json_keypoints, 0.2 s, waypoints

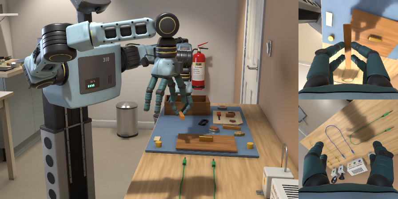R 552 -141 1135, 0 0 -100, 0 100 0, 112, tips 19 -66 131, 19 66 131, -19 66 131, -19 -66 131. L 351 238 983, -4 -4 -100, 73 68 -6, 11, tips 19 12 131, 19 -15 131, -19 -14 131, -19 13 131. Base. Camera 1113 -918 1393, -61 75 -25, 78 62 -1
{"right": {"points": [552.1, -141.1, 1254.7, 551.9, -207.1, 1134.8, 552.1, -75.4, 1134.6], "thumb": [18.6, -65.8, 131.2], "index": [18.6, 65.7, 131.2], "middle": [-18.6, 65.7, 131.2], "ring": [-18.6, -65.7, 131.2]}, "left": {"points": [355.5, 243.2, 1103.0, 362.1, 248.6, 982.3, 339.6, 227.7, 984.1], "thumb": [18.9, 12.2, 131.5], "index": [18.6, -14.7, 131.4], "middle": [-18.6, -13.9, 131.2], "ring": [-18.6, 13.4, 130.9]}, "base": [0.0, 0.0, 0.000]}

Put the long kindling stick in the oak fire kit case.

{"right": {"points": [551.7, -141.3, 1254.9, 551.5, -207.2, 1134.9, 551.7, -75.5, 1134.8]}, "left": {"points": [356.8, 262.3, 1103.4, 359.0, 263.6, 983.0, 344.3, 250.0, 984.3], "thumb": [18.9, 3.0, 128.2], "index": [18.6, 0.6, 125.6], "middle": [-18.6, -0.9, 125.8], "ring": [-18.6, 0.8, 125.9]}, "base": [-0.2, 0.2, 0.000]}
